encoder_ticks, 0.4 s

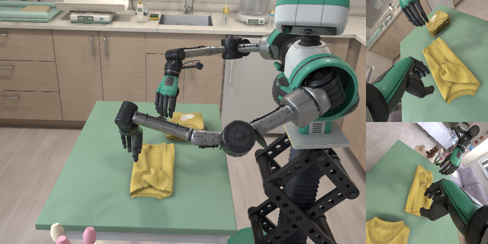R joints 72 47 -68 98 95 -65 -34, 492 -94 168, 0 0 -100, 22 98 0, 36, tips 15 21 124, 21 72 125, 4 73 125, -13 73 122, -28 75 109. L joints 64 22 -35 53 76 -91 -73, 596 162 131, 0 1 -100, -2 100 1, 36, tips 15 -21 125, 21 -72 126, 4 -72 125, -12 -73 122, -28 -75 109. Torso joints 285. Base. Camera 439 1315 850, 0 -89 -46, -100 -2 3
2866,2588,1277,3166,3130,1308,1662,36,15,21,124,21,72,125,4,73,125,-13,73,122,-28,75,109,2780,2294,1649,2652,2918,1009,1220,36,15,-21,125,21,-72,126,4,-72,125,-12,-73,122,-28,-75,109,285,0,0,2048

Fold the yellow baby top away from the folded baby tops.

2803,2571,1376,3181,3080,1255,1674,36,15,21,124,21,72,125,4,73,125,-12,73,122,-28,75,109,2800,2314,1649,2700,2934,987,1258,36,15,-21,125,21,-73,125,4,-72,125,-12,-73,122,-28,-75,109,263,0,0,2048
